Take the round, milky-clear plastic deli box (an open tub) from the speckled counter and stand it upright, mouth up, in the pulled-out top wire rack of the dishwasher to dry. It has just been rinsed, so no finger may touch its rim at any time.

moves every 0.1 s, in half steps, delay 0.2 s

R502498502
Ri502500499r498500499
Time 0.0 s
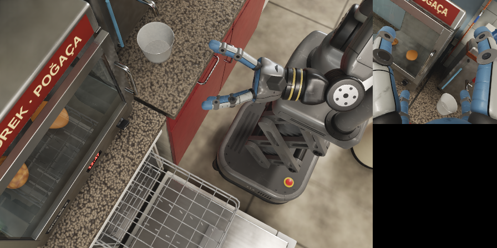C571 R518641323401506515516528595126t500427623i572500623m500572623r428500623e604599361

Ri509500496r491500496
Ri512500494r488500494
Ri520500488r480500488
hold
Ri512500491r488500491
hold
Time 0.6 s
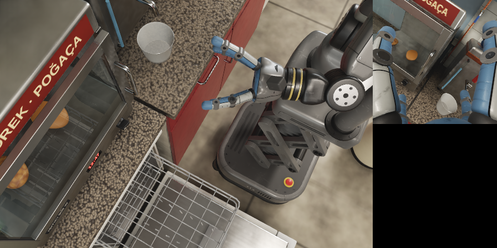C571 R518641323401506515516528595126t500427623i588500615m500572623r412500615e604599361

hold
R501500504498502500500t500501500m500499500
R500514516490506491500t500505500m500495500
R499530533478514481500
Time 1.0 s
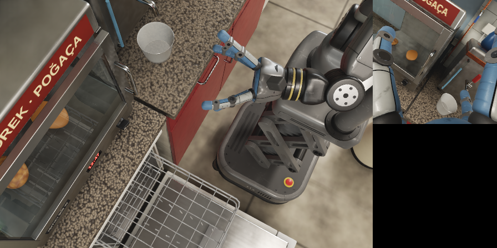C571 R518641323401506515516528595126t500427623i596500609m500572623r404500609e604599361

R499540543465522474500t500505500m500496500
R496542544455526471500t500504500m500496500
R496542544447530472500m500496500
R497540542443534473500t500503500
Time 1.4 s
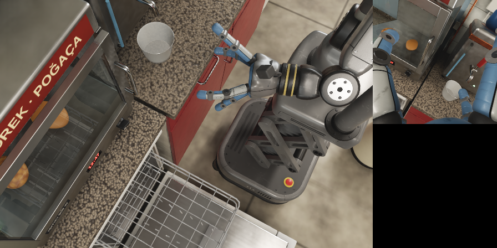C571 R517648329405521523530540587121t500433623i596500609m500567624r404500609e604599363

R497536538440536476500t500506502i499500500m500489502r501500500
R497534538439538480500t500501500i500500499m500500499r500500499
R497534538440540482500t500507501i499500501m500487501r501500501
R496532538440542486500t500498499i502500499m500503499r498500499
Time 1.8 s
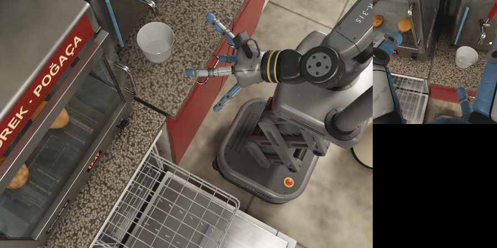C571 R516658338419551529558562553111t500437624i596500609m500562624r404500609e606599364

R496530536441544489500m500505499
R498530536443544491500
R498532536444546493500
R498532536446548494500
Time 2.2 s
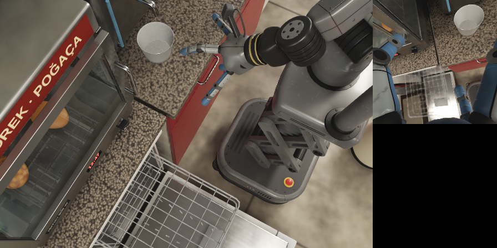C571 R516666346434571524573568500107t500438624i597500608m500559624r403500608e607599365

R497532538446550496500
R497534538447552498500
R497536538451554501500
R497536538452554502500
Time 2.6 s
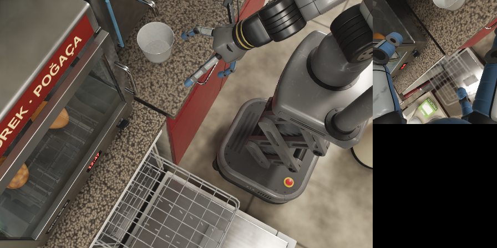C571 R515675354444582511563550441113t500437623i596500609m500563623r404500609e605599364

R497538540454556502500
R496540544456560502500
R495546550458562503500
R493550556463560502500
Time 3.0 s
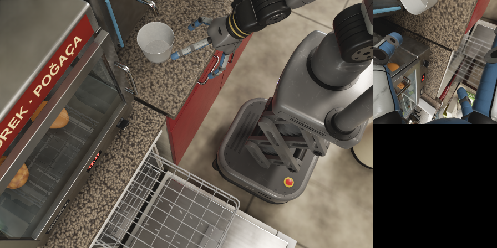C571 R514683361446584504534526410113t500437623i596500609m500563623r404500609e602599363

R490558563474552498500
R489564567485542493500
R487560565490534490500
R489550559492526490500
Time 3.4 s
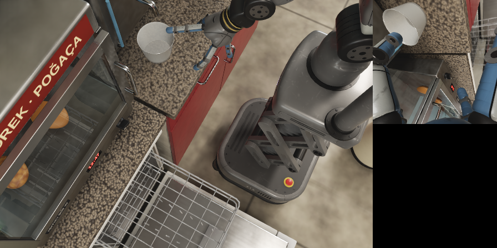C571 R512695373447585505490500400113t500437623i596500609m500563623r404500609e591600365

R493540548495518493500
R496530536499512494500
R499514520
hold
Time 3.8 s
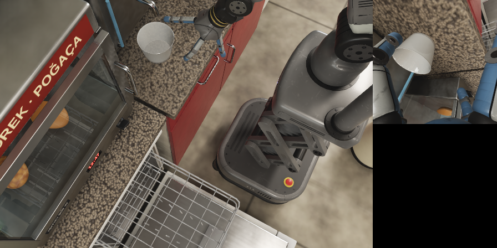C571 R509707385455589509470495405113t500437623i596500609m500563623r404500609e578605370

hold
R504498501
R502502500
R502518500
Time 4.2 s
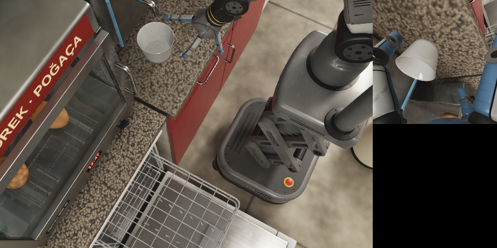C571 R509709387457590511467496406113t500437623i596500609m500563623r404500609e575606371

R498534498
R486544499
R470546504
R457544509
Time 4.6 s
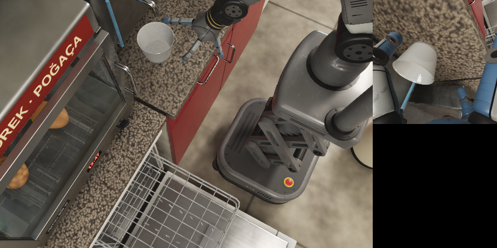C571 R508714387457590511467496406113t500437623i596500609m500563623r404500609e572608372

R448536511500498500500
R450528513
R454520512500500502500
R461514510
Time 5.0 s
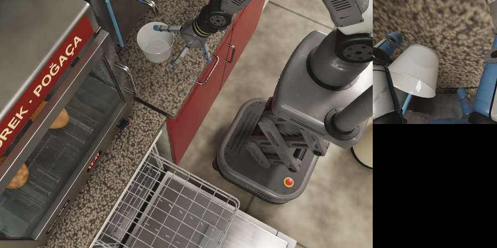C571 R499724389457590510468495405113t500437623i596500609m500563623r404500609e560616374

R467510509
R476506507
R485504505
R493502503
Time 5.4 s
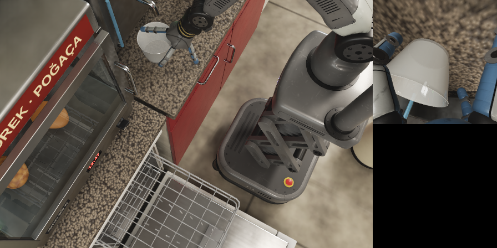C571 R488728391457590510468495405113t500437623i596500609m500563623r404500609e553623376

R500498502
hold
hold
hold
R502498500
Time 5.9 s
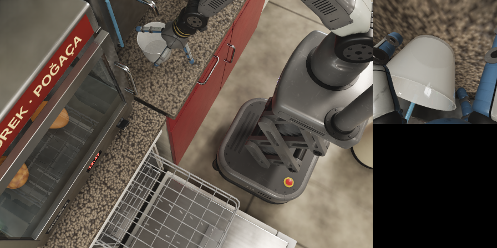C571 R487729391457590510468495405113t500437623i596500609m500563623r404500609e553624376

Rt500512500m500488500
hold
Rt500511500m500488500
Rm500488500
Rt500503500m500488500
Rt500503500m500488500
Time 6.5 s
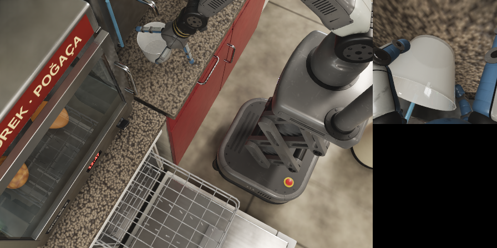C571 R486729391457590510468495405089t500449624i596500609m500551623r404500609e553624376

Rt500506500m500488500
Rt500500499m500499500
Rt500501500i499500500m500497499r501500500
Rt500505500i497500502m500492498r503500502
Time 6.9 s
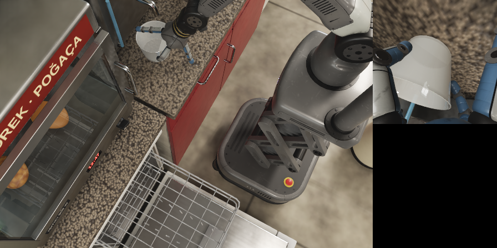C571 R486729391457590510468495405075t500451624i596500609m500540624r404500609e553624376

Rt500505500i494500505m500490498r506500505
Rt500508499i495500504m500488498r505500504
Rt500508499i496500503r504500503
Rt500509499i497500502r503500502
